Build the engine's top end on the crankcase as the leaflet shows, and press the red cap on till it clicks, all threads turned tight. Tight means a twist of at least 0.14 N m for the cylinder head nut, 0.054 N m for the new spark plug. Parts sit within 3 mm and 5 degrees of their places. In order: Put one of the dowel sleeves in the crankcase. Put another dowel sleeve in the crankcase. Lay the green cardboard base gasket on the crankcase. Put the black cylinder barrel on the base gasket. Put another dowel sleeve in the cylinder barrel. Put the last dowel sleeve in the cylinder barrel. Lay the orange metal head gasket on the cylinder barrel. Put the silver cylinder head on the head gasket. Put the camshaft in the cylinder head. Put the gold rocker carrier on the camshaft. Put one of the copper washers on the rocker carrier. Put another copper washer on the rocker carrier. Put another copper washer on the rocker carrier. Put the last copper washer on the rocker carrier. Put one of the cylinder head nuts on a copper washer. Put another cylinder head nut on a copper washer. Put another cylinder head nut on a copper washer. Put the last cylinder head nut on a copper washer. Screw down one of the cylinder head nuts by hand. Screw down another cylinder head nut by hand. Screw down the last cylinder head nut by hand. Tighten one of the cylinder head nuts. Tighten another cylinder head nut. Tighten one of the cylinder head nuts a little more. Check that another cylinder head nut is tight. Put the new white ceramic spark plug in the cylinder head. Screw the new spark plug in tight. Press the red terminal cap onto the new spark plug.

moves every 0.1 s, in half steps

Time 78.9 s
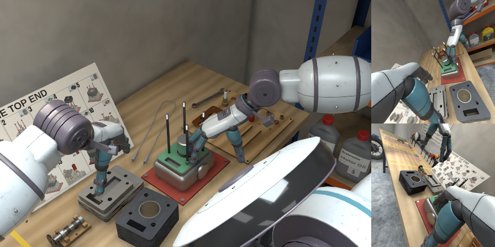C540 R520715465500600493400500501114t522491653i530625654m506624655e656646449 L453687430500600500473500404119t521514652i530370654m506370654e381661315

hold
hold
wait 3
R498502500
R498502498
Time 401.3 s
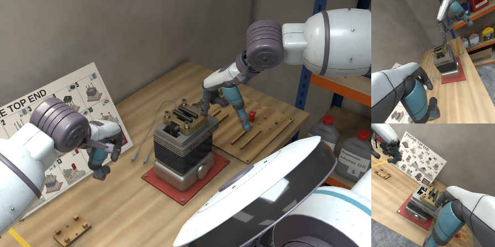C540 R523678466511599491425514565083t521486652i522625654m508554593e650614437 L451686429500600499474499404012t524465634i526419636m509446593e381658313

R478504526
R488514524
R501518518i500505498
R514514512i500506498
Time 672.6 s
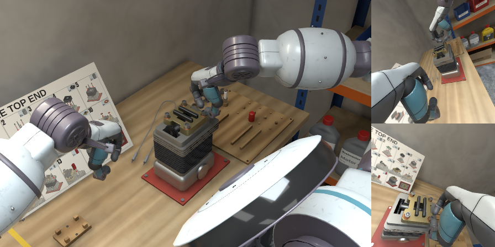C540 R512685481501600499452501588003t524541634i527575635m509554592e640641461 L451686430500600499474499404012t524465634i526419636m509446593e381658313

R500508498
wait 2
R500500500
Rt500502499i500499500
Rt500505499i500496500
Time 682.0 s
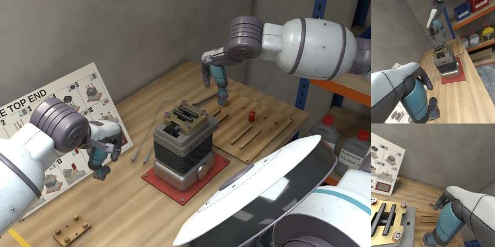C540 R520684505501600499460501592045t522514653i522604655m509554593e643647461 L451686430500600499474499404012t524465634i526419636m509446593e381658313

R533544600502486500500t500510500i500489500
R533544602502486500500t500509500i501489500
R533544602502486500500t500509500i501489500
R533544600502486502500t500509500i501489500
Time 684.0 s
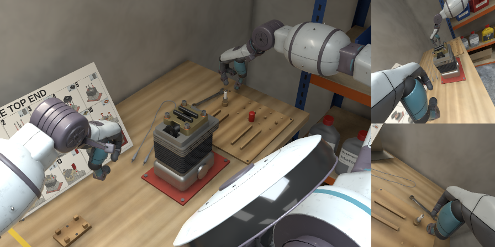C540 R538720565501600499424501565012t522535653i523581655m509555593e636654468 L451686430500600499474499404012t524465634i526419636m509446593e381658313

hold
hold
R483502483
R468506467
R471516470
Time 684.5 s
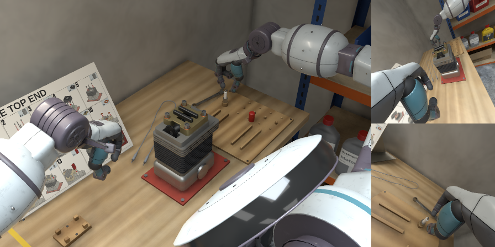C540 R534721561501600500424501565012t522535653i523581655m509555593e636654467 L452686430500600499474499404012t524465634i526419636m509446593e381658313

R485524484
R495532495
R500530500
R500520500
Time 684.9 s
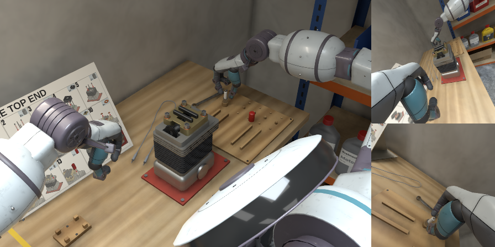C540 R533727559501600499424501565012t522535653i523581655m509555593e636654468 L452686430500600499474499404012t524465634i526419636m509446593e381658313

hold
hold
hold
Rt500503500i500497500
Rt500506500i501494500
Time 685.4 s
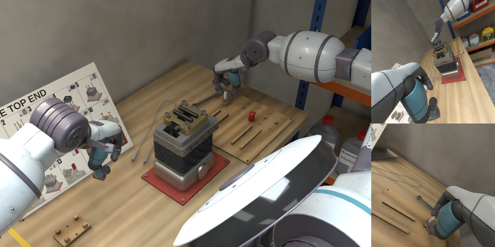C540 R533727559501600499424501565012t522536653i523580655m509555593e636655468 L451686430500600499474499404012t524465634i526419636m509446593e381658313

Ri501494500
Rt500505500i501493500
Rt499505500i500494500
Rt499505500i500494500
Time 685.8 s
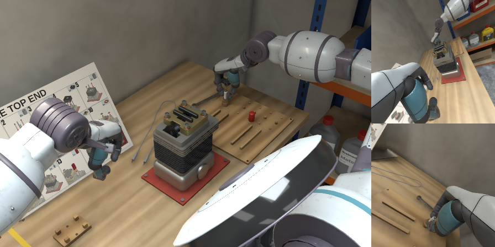C540 R533727559501600499424501565001t522542653i524572656m509555593e636655468 L451686430500600499474499404012t524465634i526419636m509446593e381658313

Rt499505500
Rt501503499i501495498m500500499
Rt501506498i501492497m500500496
Rt501507497i501491497
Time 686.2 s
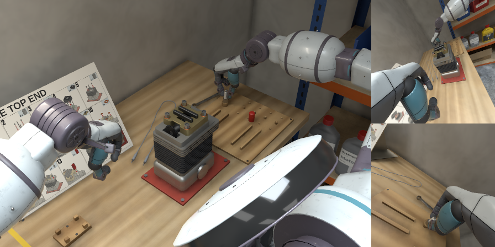C540 R533727559501600499424501565000t521543654i524570655m509555592e636655468 L451686430500600499474499404012t524465634i526419636m509446593e381658313

Rt501509497m500500496
Ri501491498m500500496
Rt501508498m500500496
hold
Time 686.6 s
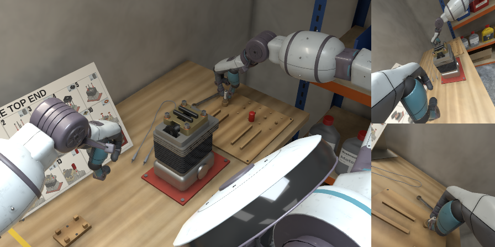C540 R533727559501600499424501565000t521544653i524570656m509555586e636655468 L451686430500600499474499404012t524465634i526419636m509446593e381658313

Rm500500496
hold
R502496500m500500496
R502490500
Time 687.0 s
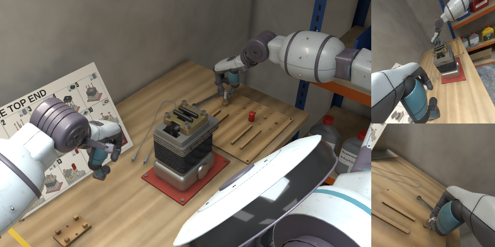C540 R533727559501600499424501565000t521543653i524570656m509555582e636655468 L451686430500600499474499404012t524465634i526419636m509446593e381658313

R500484500m500501497
R500480498
R500478498
R500476498
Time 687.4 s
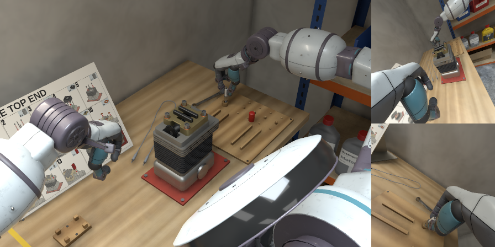C540 R533723559501600499424501565000t521543653i524570656m509556579e636654467 L451686430500600499474499404012t524465634i526419636m509446593e381658313

R498462498
R497448492
R486438466
R477438435e524510486
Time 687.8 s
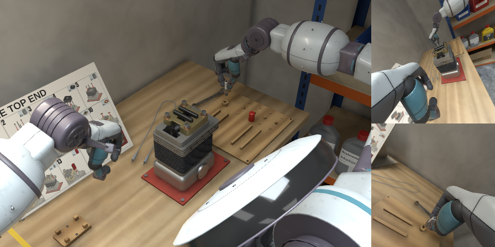C540 R532714557501600500424501565000t521543653i524570656m509556579e638653466 L451686430500600499474499404012t524465634i526419636m509446593e381658313

R470442416
R467446412
R465446411
R465448411
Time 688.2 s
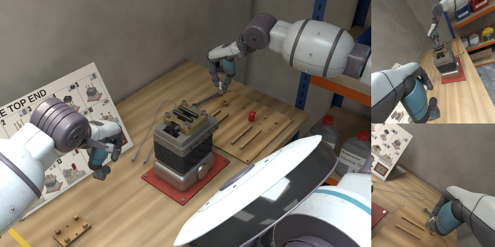C540 R526702539501600500424500565000t521543653i524570656m509556579e643655463 L452686430500600499474499404012t524465634i526419636m509446593e381658313

R467448410
R467448410
R467446410
R467446410
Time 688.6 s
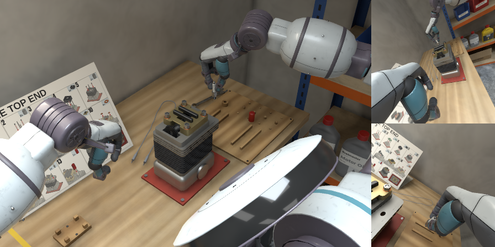C540 R519691520501600500424500565000t521543653i524570656m509556579e644653462 L452686430500600499474499404012t524465634i526419636m509446593e381658313

R467446410
R465446411
R465446411e486462500
R467452414e484462501
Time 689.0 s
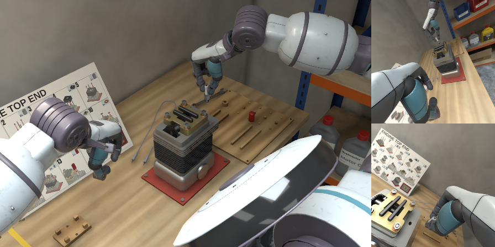C540 R512680502501600500424500565000t521543653i524570656m509556579e642647461 L451686430500600499474499404012t524465634i526419636m509446593e381658313

R475480437e488478502
R486508464e496492501
R494524487e500506502
R498520498e502508502
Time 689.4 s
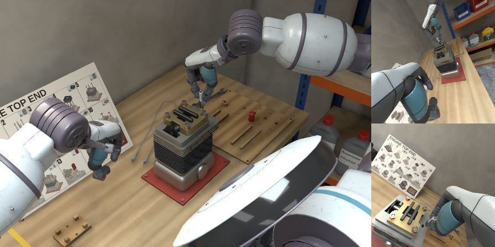C540 R509679492501600500424500565000t521543653i524570656m509556579e641644462 L451686429500600499474499404012t524465634i526419636m509446593e381658313

R500512502498500500500
hold
hold
hold
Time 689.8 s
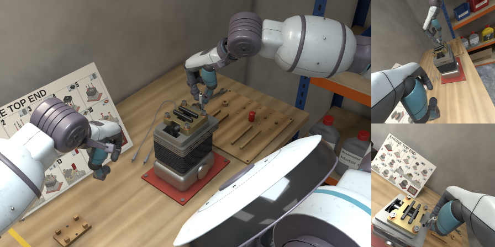C540 R509680493501600499424501565000t521543653i524570656m509556579e641645462 L451686429500600499474499404012t524465634i526419636m509446593e381658313

hold
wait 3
R500502498
R500504498501500504500
R498508498503500506500
